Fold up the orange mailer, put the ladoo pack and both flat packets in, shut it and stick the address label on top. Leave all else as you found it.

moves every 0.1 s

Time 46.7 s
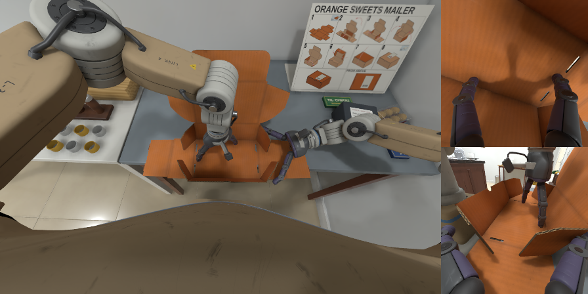C564 R532625302405524480478493597126t500399626i500608623e618568273 L496633309498600506411500455126t500576646i500426647e451536304 E503563

R490512497518501503500i500495501
R484508495512507500500i500497499
R482503495506510499500i500498498 Lt500486504i500514504
R483500496503510500500i500498498
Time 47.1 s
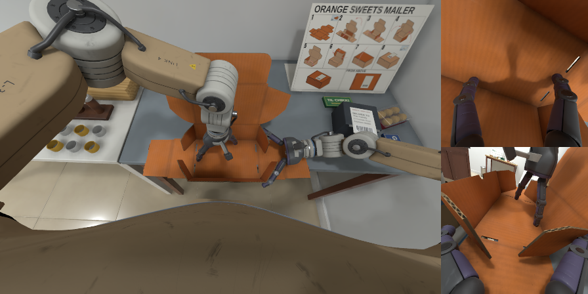C564 R528628302403525498493478597126t500399626i500610621e621572266 L496633309498600506411500455126t500576646i500426647e451536304 E503563

R485498497500507501500i500497499
R489496497498503501500i500498499
R491495497497501500500i500497499
R493494497496499500500i500497499e500497505
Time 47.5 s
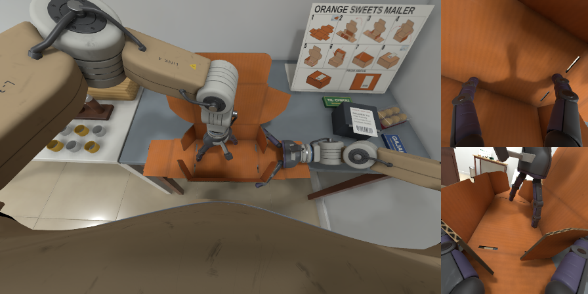C564 R526627302403523506502482598126t500399626i500612619e622574261 L496633309498600505411500455126t500575646i500426646e451536304 E503563

Ri500497499
R495496498i500497499
R495497498500497499500i500497499
Ri500497499 Li500515505
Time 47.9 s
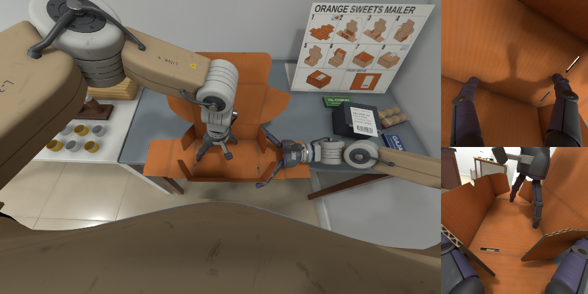C564 R526626302403523505501484599126t500398626i500613618e623573262 L496632309498600505411500455126t500575646i500426646e451536304 E503563

Ri500497500
Ri500493505 Lt500485505
Rt500503502i500487512
Rt500504503i500484514
Rt500504503i500486512
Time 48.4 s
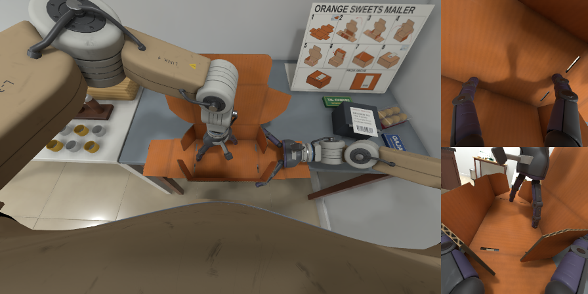C564 R526626302403523505501484599126t500401628i500608624e623573262 L496632309498600505411500455126t500575646i500426647e451536304 E503563

Ri500490508
Rt500503503i500495504
Rt500503503i500498502
Rt500504503
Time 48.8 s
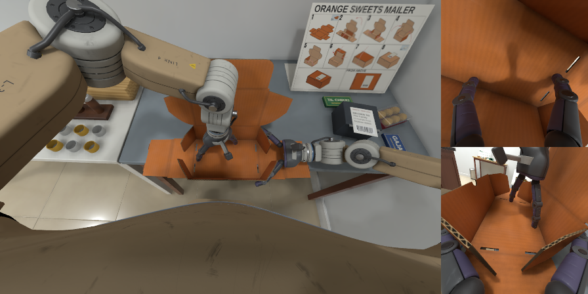C564 R526626302403524505501484599126t500402629i500604627e623573261 L496632309498600505411500455126t500575646i500426647e450536305 E503563

hold
hold
R495498498500498500500 Lt500485502i500515501
R496498499 Lt500486501i500514501
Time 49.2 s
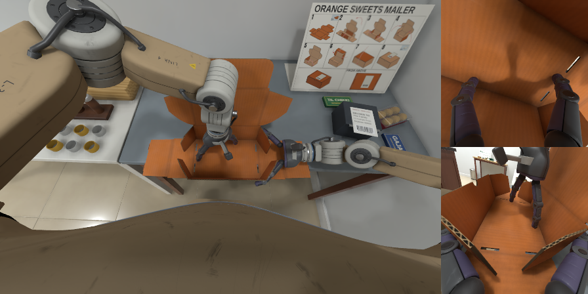C564 R526626302403523505501484599126t500404630i500604627e623573261 L496632309498600505411500455126t500576645i500426646e451536304 E503563

R497499499 Lt500486501i500514501
R498499499500499499500t500504503i500494505 Lt500484502i500518502
R499499499 Lt500483503i500519503
R500499499 Lt500483503i500521504
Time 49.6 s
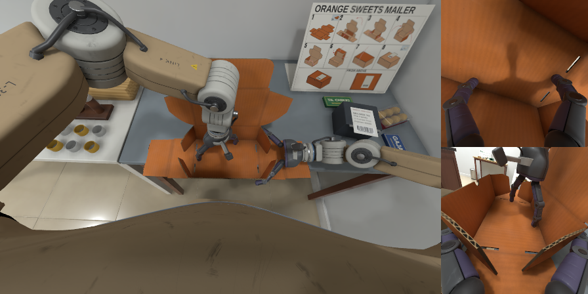C564 R527626302403524505501484599126t500406632i500603628e624573261 L496633309497600505411500455126t500572643i500428643e451536304 E503563

R501499500500500500500i500494505 Lt500484503i500521504
R501499500 L499504498t500484503i500521504
L499494497i500521504
Rt500502501 L498480495500499499500t500486502i500521503
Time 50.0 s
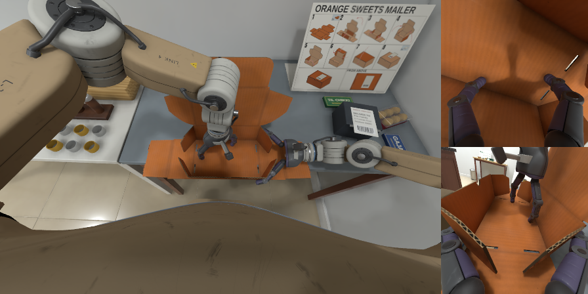C564 R527626302403523505501484599126t500407632i500601629e624572261 L496631309497600505411500455097t500558646i500444646e451536304 E503563

Ri500495503 L495459491502493494500t500504501i500515501e479471505
L490445486504487489500i500509497e466461505
Rt500503502i500495503 L484447484504482485500t500501501i500505501e452467505
Rt500506504i500495504 L479460484502480482500t500496499i500504497e444482503
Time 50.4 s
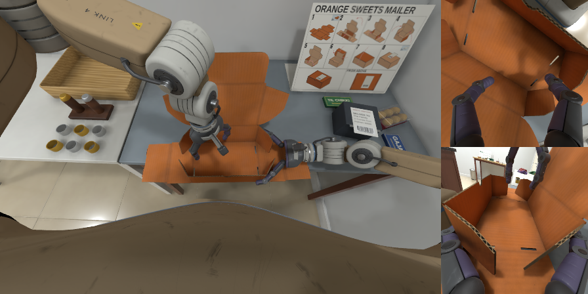C564 R527626302403523505501484599126t500407633i500598631e624572261 L492611304513598512423517439089t500561647i500456646e438523306 E503563

Rt500507505i500495504 L473470487497478480500t500485499i500503497
Rt500507505i500494504 L467480489492478479500t500485499i500503497e420513494
Rt500505503 L462486491488479478500t500487498e404526483
Rt500504502i500493504 L458491493485480477500t500496499i500502500e399532465
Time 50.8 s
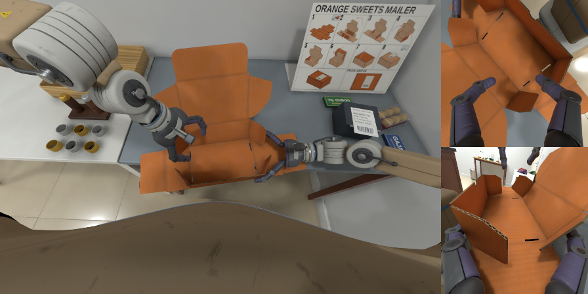C564 R528626302403523505501484599126t500414637i500594634e624572261 L479603299540591509453528416069t500545645i500459643e405526302 E503563

Rt500501500i500487507 L459496495484482477500t500501501i500506499
Rt500499500 L460501498484483477500t500500499i500499500
Rt500502502i500488506 L459508500482483477500t500495500i500502500
Rt500504503i500491504 L459514502481484478500t500491499i500506499
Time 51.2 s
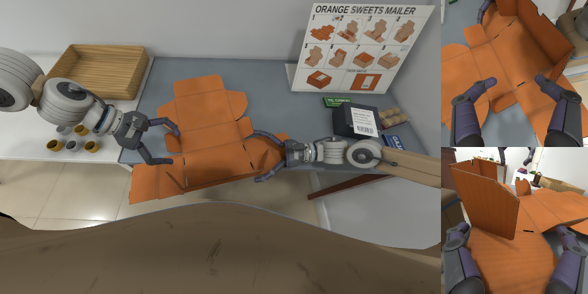C564 R528626302403524505501484599126t500415639i500581641e625572261 L463605299567574501485515402064t500543645i500462642e370540277 E503563

Rt500505503i500492503 L466519503483486478500t500498497i500498500
Rt500504503i500494503 L476525504486489478500
Rt500513507i500485507 L489528505492494482500t500502498
Rt500514507i500485507 L498517503497498491500
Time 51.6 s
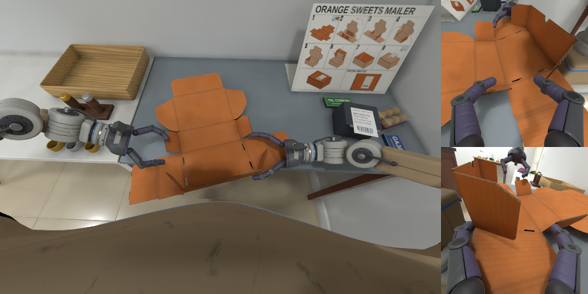C564 R528626302403524505501484599126t500425645i500570646e625572261 L455615301585553500499500400065t500541642i500460642e363547263 E503563

Rt500510505i500490505
Rt500496499i500509498 L502499499
Rt500491497
L500499499
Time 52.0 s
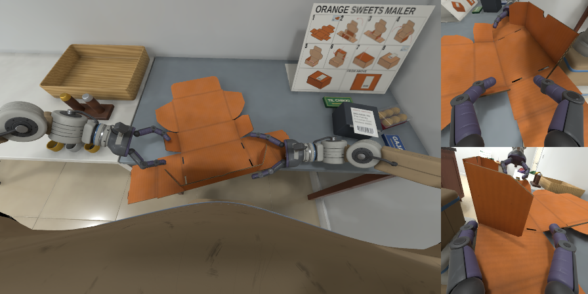C564 R528626302403524505501484599126t500426646i500572647e625572261 L455615301585553500499500400065t500541642i500460642e363548263 E503563

Rt500498499 L501502500500500498500
L504517504500500493500
R501499498501500500500 L507528506500500489500
L505521504500500492500
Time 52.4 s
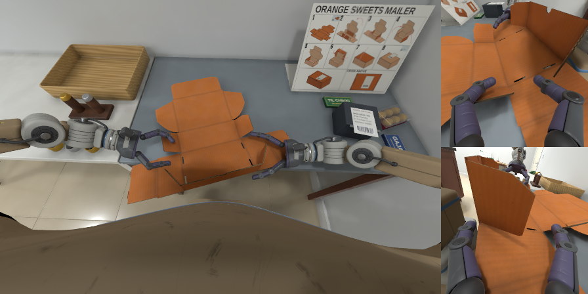C564 R528626302403524505501483599126t500423645i500575646e625572261 L457623303590543499499500400065t500541642i500459642e366554266 E503563

L502507500
hold
L500499498500499500500
hold
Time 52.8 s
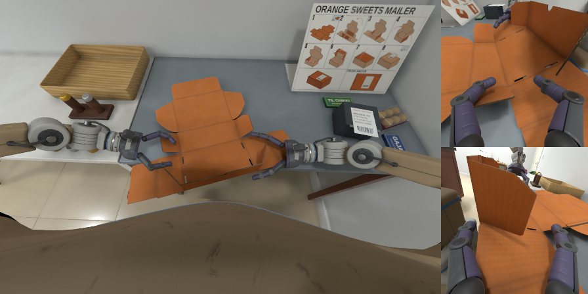C564 R528626302403524505501483599126t500423645i500575646e625572261 L457623303591542500500500400065t500541642i500459642e367556266 E503563

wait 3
R501498499
L500498500
R501499499
hold
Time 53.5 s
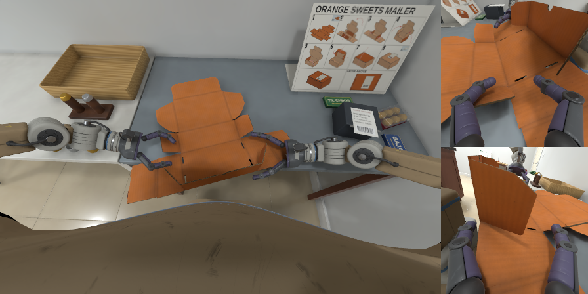C564 R528626302403524505501483599126t500423645i500575646e625572261 L457623303591542500500500400065t500541642i500459642e367555266 E503563

L500499499
hold
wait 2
Le500505497
R503497499t500502502i500499501 L500494499t500511504i500489504
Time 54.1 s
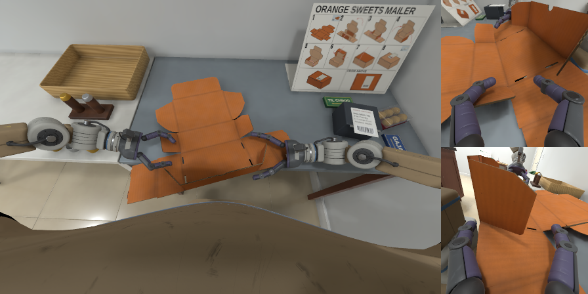C564 R529626302403524505501483599126t500423645i500575646e625572261 L457623303591542500500500400066t500542642i500459643e367556265 E503563

R509493499 L500484498t500522504i500478504
R518488499t500502501 L500472498t500528504i500473504
R528484500i500499500 L500460499
R534483502 L501456499500501500500i500487499
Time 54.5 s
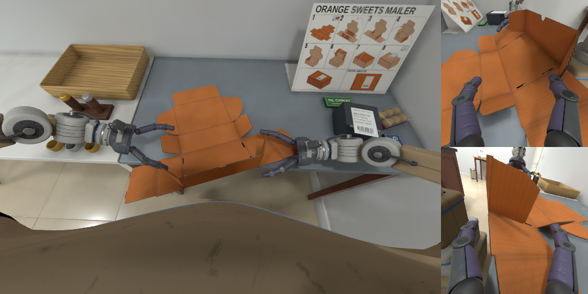C564 R536622302403524505501483599126t500426646i500574647e629568258 L457613303591542500500500400122t500570647i500432647e364552262 E503563

R532485503 L502460499501502501500t500506498
R524490506497500498500 L505470501502505504500t500504499
R513495509492500494500 L512481503505511510500t500502499i500499500
R504498513487501489500 L521489505509517517500
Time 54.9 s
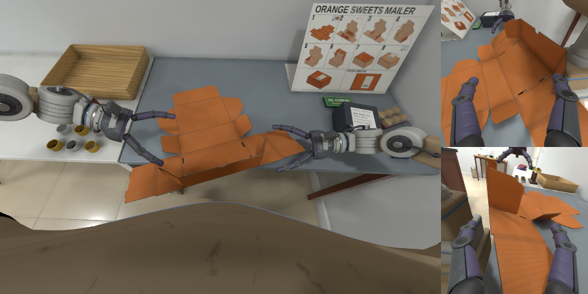C564 R546618306405530504501491600126t500426646i500574646e632562257 L460600304585552493489505401126t500575646i500426646e364546265 E503563

R500500519481502484500 L528491506513523524500
R497501525474503479500 L533492507515528529500
R493504530469503475500 L535493508516529531500
R493503526473502478500e464483556 L536494507517529531500e589451562
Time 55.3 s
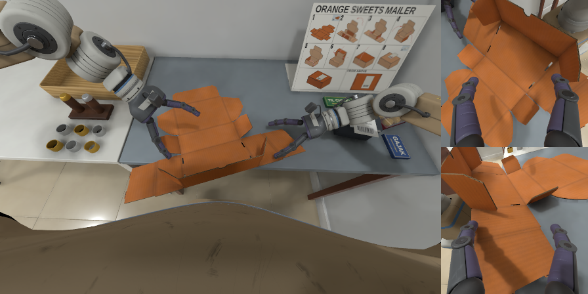C564 R544620316418556490507528596126t500426646i500574646e625558271 L473598307551584480447512416126t500575646i500426647e385537292 E503563

R496500513485501487500 L535496504516527530500e597445544
L536505499516526530500e607452527
L539520491516526530500
L537532488514524527500
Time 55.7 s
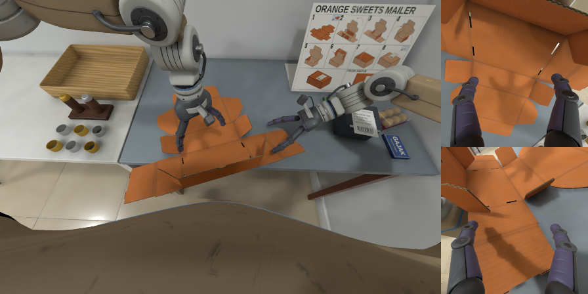C564 R544621318422561486510535593126t500426646i500574646e619554279 L487604307503599490417497444126t500575646i500426647e428519305 E503563

L531538490511519521500
L521538494507512512500
L513534498
L508529501
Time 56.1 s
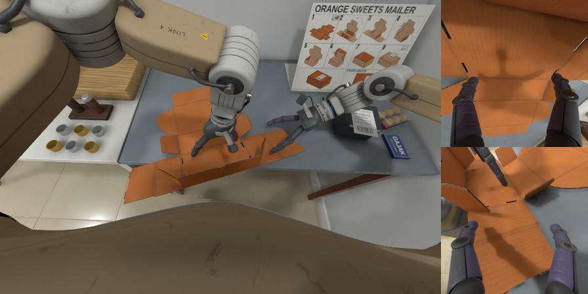C564 R544621318422561486510535593126t500426646i500574646e619554280 L495619306486599499411487456126t500575646i500426647e456525301 E503563

L504525502e508522499
L502520500e504524501
L500518499e501524501
L499515499501500500500e502522500
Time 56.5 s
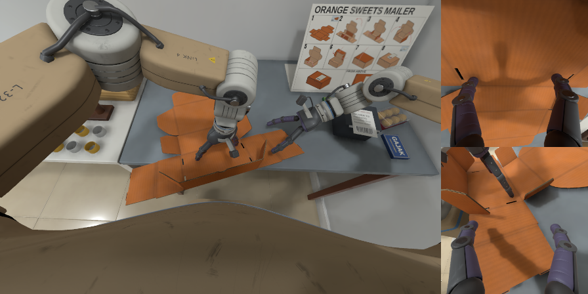C564 R544621318422561486510535593126t500426646i500574646e619554280 L496628307486599499411487456126t500575646i500425646e459535301 E503563

L499513498
L499509498
hold
hold
